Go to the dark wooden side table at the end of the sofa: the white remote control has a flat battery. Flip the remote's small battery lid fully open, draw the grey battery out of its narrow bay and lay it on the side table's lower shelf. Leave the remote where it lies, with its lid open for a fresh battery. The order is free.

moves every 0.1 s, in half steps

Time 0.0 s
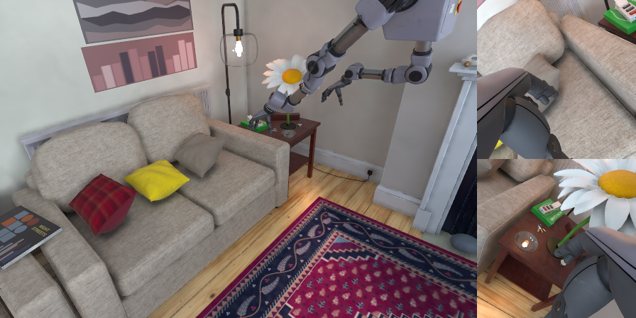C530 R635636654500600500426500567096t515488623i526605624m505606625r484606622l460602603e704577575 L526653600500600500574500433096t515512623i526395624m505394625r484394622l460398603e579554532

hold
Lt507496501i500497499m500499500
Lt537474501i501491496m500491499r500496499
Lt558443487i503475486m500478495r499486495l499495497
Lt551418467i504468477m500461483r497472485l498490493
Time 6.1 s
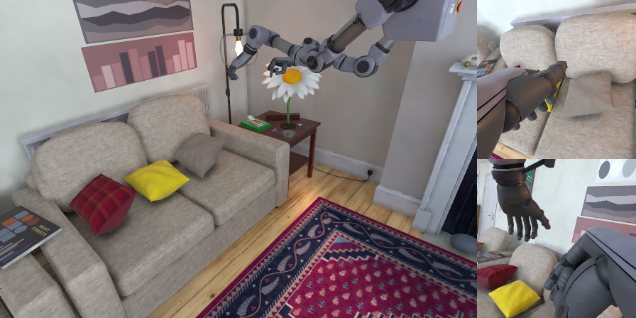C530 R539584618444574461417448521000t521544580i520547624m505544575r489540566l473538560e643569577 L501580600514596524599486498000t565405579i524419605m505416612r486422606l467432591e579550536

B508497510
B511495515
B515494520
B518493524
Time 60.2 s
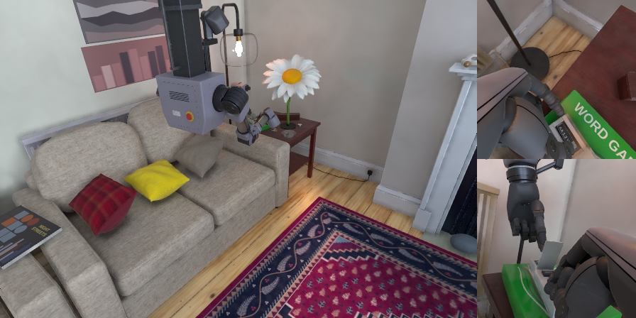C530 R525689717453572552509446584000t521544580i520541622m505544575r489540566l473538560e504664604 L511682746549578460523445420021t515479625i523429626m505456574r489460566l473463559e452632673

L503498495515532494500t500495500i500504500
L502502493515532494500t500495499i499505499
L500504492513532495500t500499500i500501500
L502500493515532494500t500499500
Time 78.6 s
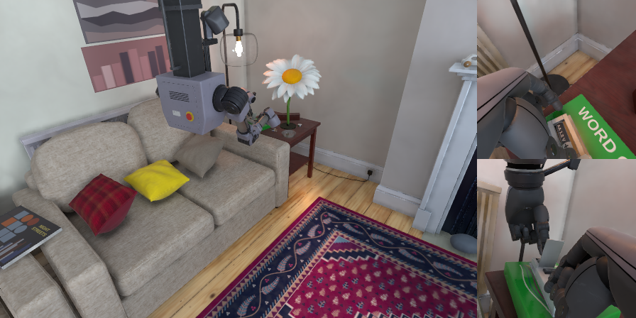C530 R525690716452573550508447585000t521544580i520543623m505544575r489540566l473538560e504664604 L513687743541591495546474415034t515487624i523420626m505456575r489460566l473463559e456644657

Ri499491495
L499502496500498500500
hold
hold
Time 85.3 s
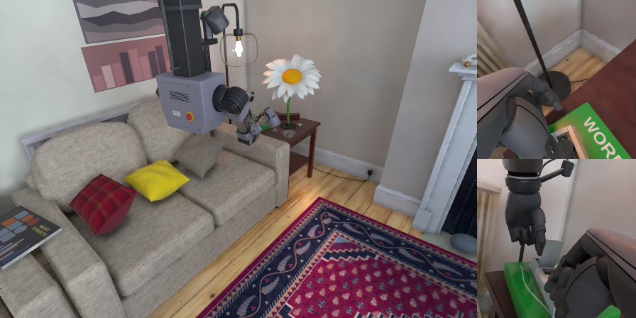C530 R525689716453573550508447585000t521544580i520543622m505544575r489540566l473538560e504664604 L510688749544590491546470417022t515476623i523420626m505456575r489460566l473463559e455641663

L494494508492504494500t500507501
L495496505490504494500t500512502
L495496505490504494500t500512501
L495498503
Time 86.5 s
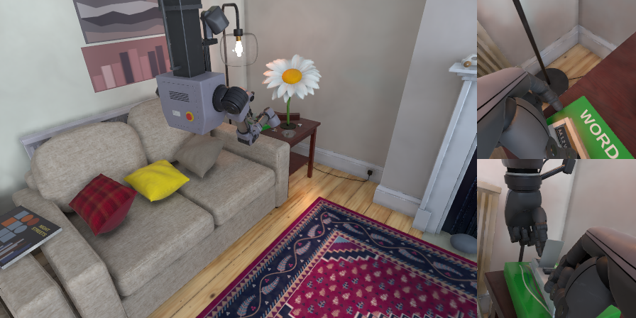C530 R525689716453573550508447585000t521544580i520543623m505544575r489540566l473538560e504664604 L512688745544589491546469417034t515488624i523420626m505456575r489460566l473463559e455642661

L504510483t500497500i500502500
L502510489500500502500t500494500i499505500
L499510494t500491500i499508500
Lt500489500i499510500
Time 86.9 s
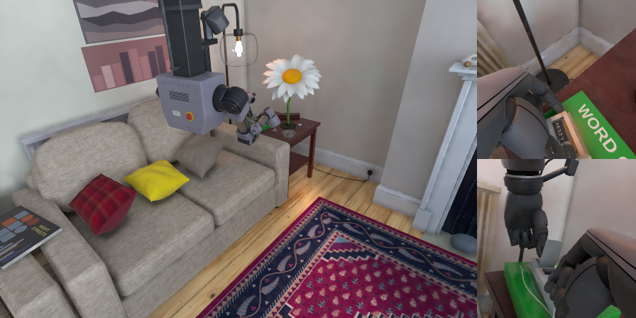C530 R525689716453573550508447585000t521544580i520543623m505544575r489540566l473538560e504664604 L513690744543590492546470416028t515483624i523425626m505456575r489460566l473463559e456643659

Lt500502500
Lt501495499i500505499m500500499r500500499
Lt501492499i500507498m500500497r500500498l500500498
L497504497t500489499i499508498r500500497
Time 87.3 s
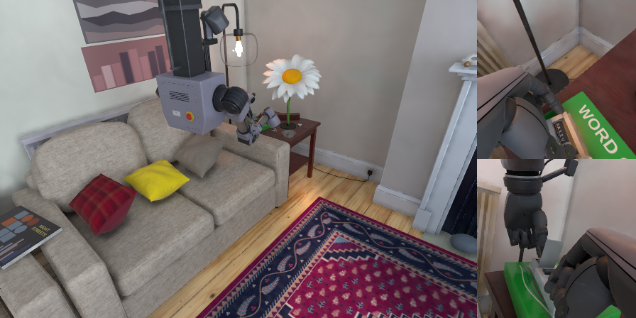C530 R525689716453573550508447585000t521544580i520543622m505544575r489540566l473538560e504664604 L512690744543590491546470416026t515483624i523427626m505456573r489460565l473463558e456644659

Lt500489499i499509498m500500497l500500498
Lt500491499i499510498m500500497r500499498l500499498
Lt500490498i499511498m500500497r500499498
L497504497t500488498i499512498r500499498l500499498
Lt501487497i499513497m500500498
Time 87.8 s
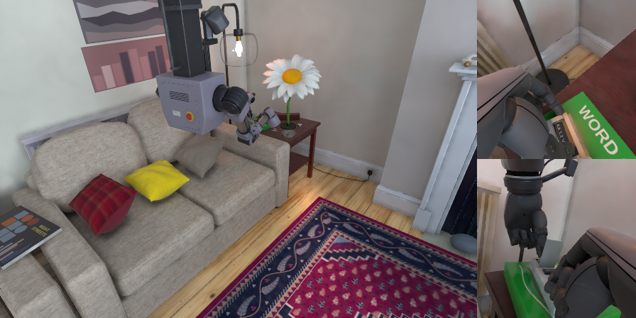C530 R525689716453573550508447585000t521544580i520543622m505544575r489540566l473538560e504664604 L512690744543590491546470416022t515480624i523429626m505456569r489459561l473461555e456643659

Lt501485497i499514496r500500498
Lt501483497i499515496m500500498l500500499
Lt501482496i499516496
Lt502480496i499517496r500499499l500500499
Lt502479495i499518495m500499499r500499499l500499499
Lt502478495i499519495m500499499r500499499l500499499
Lt502477494i499520494m500499498r500500499l500499499
L499504494500500500500t502476494i498521493r500500499l500500499
Lt502474493i498522493r500500499l500500499
Lt502473493i498523492m500500499r500499499l500500499
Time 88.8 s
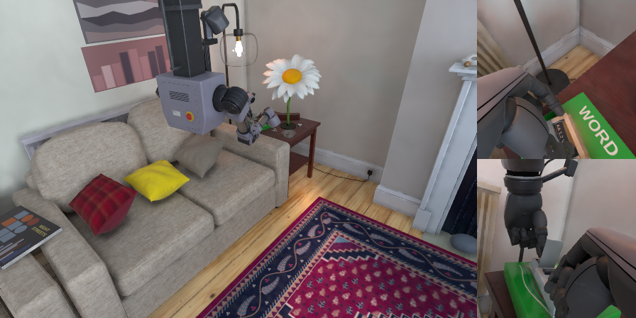C530 R525689716453573550508447585000t521544580i520543622m505544575r489540566l473538560e504664604 L512690744543590492546470417022t515480625i523430625m505455564r488458557l472460552e456643659

Lt503472492i498524492m500500499r500499499
Lm500500499r500499499l500499499
Lm500500499r500500499
Lm500500499r500500499
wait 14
L497504497t503474493i498522493m500500499r500500499l500500499
Lt504469490i498527490
L496506499495500497500t504468490i498528490
L496504499490500494500t504466489i497529489
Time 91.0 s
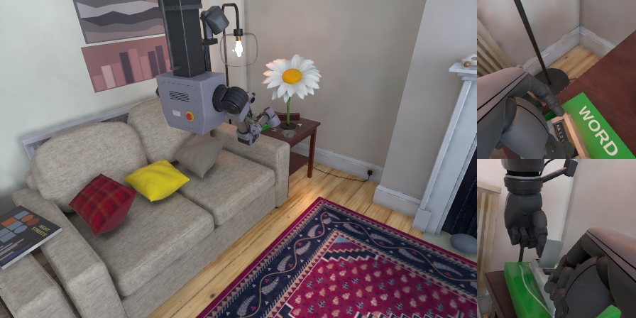C530 R525690716453573550508447585000t521544580i520543623m505544575r489540566l473538560e504664604 L512690744544589491546469417022t515480625i522431625m505455562r488457555l472460550e456643660

L494504499486502493500
L496502499484502492500
L496502499484502492500m500500501
L496504499486502491500
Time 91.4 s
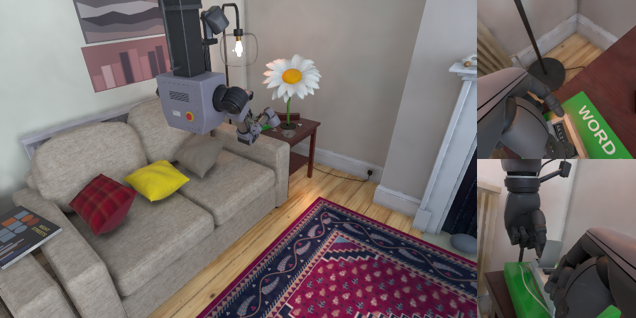C530 R525689716453573550508447585000t521544580i520543622m505544575r489540566l473538560e504664604 L512689745549585482544457421022t514480625i522432625m505455562r488457555l472460550e454640664

L496504499486502493500t505465489
L496504499486500493500
L495504497490500494500t505466489i498527490
Lt505466489
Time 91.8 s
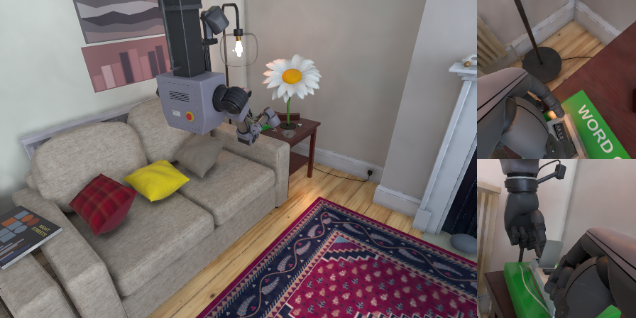C530 R525689716453573550508447585000t521544580i520542622m505544575r489540566l473538560e504664604 L512689745554580474542448425021t515480625i522433625m505455563r488457555l472460550e453638668

Lt505465488
hold
hold
Lt503467490i498528489
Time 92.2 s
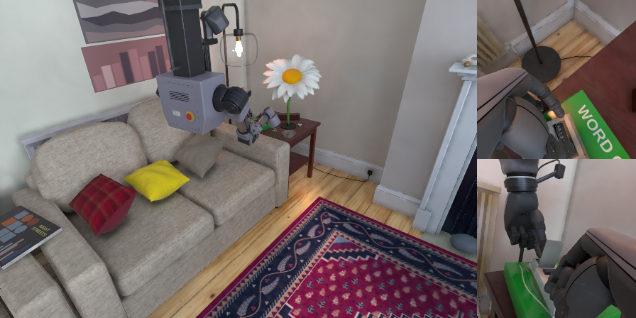C530 R525689716453573550508447585000t521544580i520543622m505544575r489540566l473538560e504664604 L512689745554580474541448425021t515480625i522433625m505455563r488457555l472460550e453638668

hold
hold
hold
L497508495t504467489
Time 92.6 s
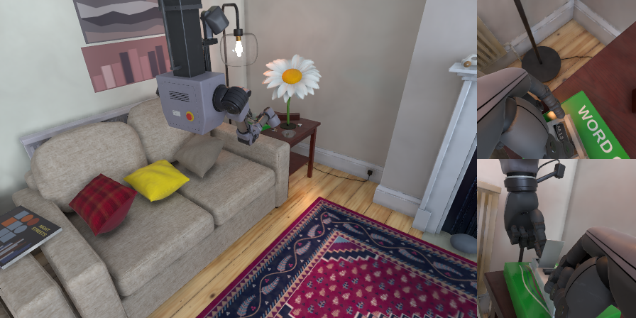C530 R525689716453573550508447585000t521544580i520542622m505544575r489540566l473538560e504664604 L512689746554580474541448425020t514480625i522434625m505455563r488457555l472460550e453638668

L495508497
L495510497t504467490
L495510497t503470492i498521491m500500501r500500502l500501501
L493510498t502481496i499509497m500501505r500501505l500501504
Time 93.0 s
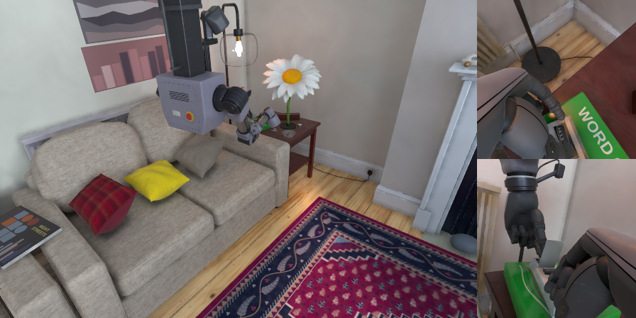C530 R525689716453573550508447585000t521544580i520543622m505544575r489540566l473538560e504664604 L512688746554580474541448425020t514481625i522437625m505455563r488457555l472460550e453637668

L494510499t501493499i500496501m500499507r500503507l501504506
Lt501497499i501492501m500501509r500501505l501503506
L494506499t501495499i501490501m500501507r500501506l500501505
L494502499t501494499i501490501l500499504
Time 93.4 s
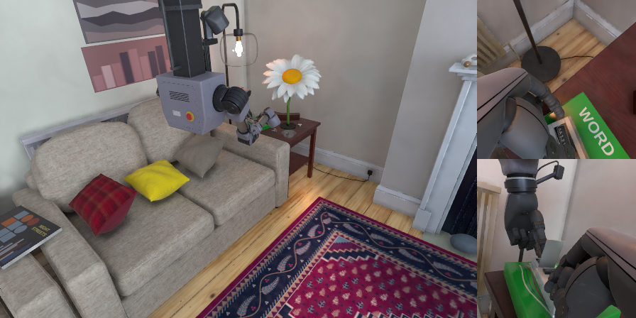C530 R525690716453573550508447585000t521544580i520543623m505544575r489540566l473538560e504664604 L511689746554580473541447425026t514484625i522430625m505456573r489459563l473463557e452637669

L494496501t501492499i500497500l500499502
L493494504t501491499i500501500
L492494508502500501500t502490499
L493494506t501495500
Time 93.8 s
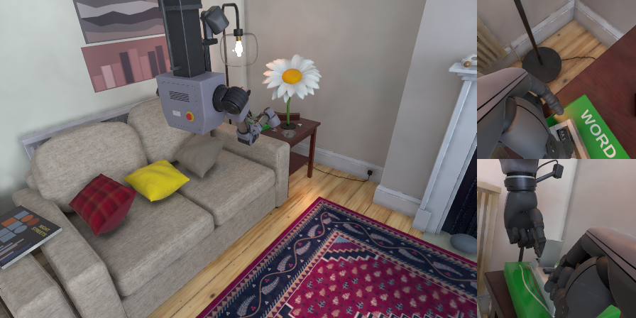C530 R525690716453573550508447585000t521544580i520543623m505544575r489540566l473538560e504664604 L510688748554580474541448425019t515476624i523428625m505457574r489460566l473462559e452636670

L496496501502500501500t500501500
Lt499503500
Lt499503500
hold
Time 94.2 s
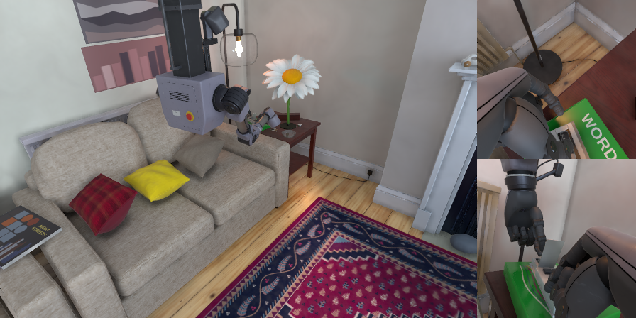C530 R525690716453573550508447585000t521544580i520543623m505544575r489540566l473538560e504664604 L510687748553581475541449424020t515478624i523429625m505457574r489460566l473462559e452636670

Li500499500
L499498496502508501500
L499490496509522504500t501494499i500505499m500500499
L501486496515532505500t500499500i500501500m500499500
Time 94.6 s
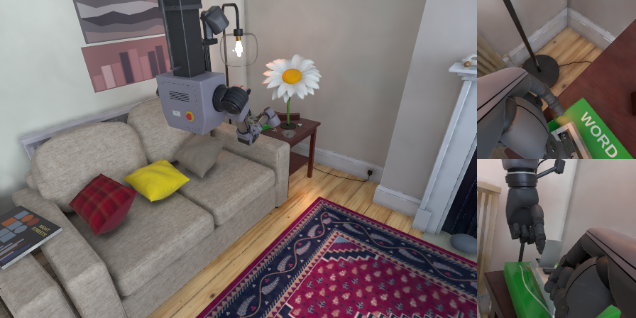C530 R525690716453573550508447585000t521544580i520543623m505544575r489540566l473538560e504664604 L510686748549583473534454418017t515476624i522431625m505457574r489460566l473462559e452636670

L501488494515534505500t500497500i500503500
L502492493515532505500t500496500i500504500
L502496491515532505500t501485497i499515496m500500497r500500498l500500498
L504500489515532505500t500500501i500500501m500501500r500500501l500501500
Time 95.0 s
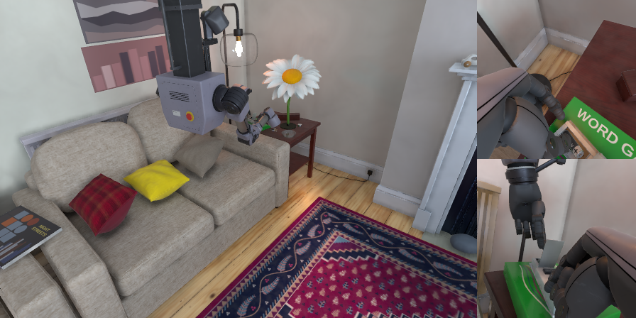C530 R525690716453573550508447585000t521544580i520543623m505544575r489540566l473538560e504664604 L511684747539588472513465407004t516467623i522440623m505456573r489460565l473462559e452639667

L504500489515532505500t500497500i500503500m500501500r500501500l500501500
L504500489516532506500t499508502i500493502m500500502r500500501l500500501
L503500487516534506500
L505500486515534505500
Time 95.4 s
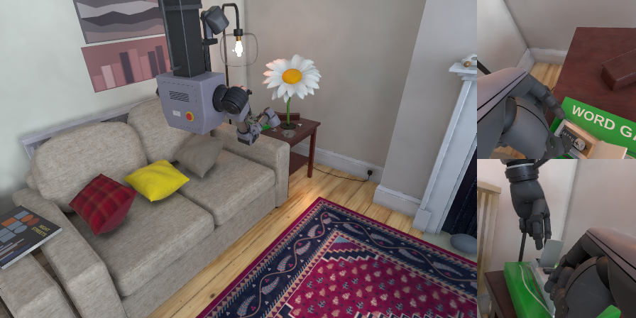C530 R525690716453573550508447585000t521544580i520543623m505544575r489540566l473538560e504664604 L512683746528593475491477403013t515473624i522434625m505456574r489460566l473463559e452642665

L503500487514532505500
L503502487514532505500
L503502487515532505500
L503500487515534505500
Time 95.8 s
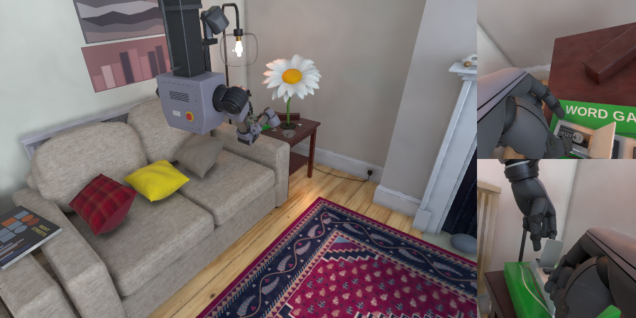C530 R525690716453573550508447585000t521544580i520543623m505544575r489540566l473538560e504664604 L513683744519596480468487406015t515474625i522433625m505456574r489460566l473463559e452645662

L503500487515534505500
L503500487515532505500
L503502487515532505500
L503502487515532505500
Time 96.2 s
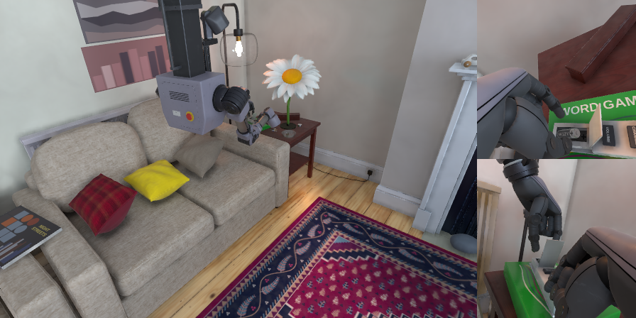C530 R525690716453573550508447585000t521544580i520543623m505544575r489540566l473538560e504664604 L513683742512599488446496416015t515474625i522433625m505456574r489460566l473463559e451647660

L503504487515532505500t500499500i500501500
L505508486514532505500
L503512487514532505500
L502516489511526504500
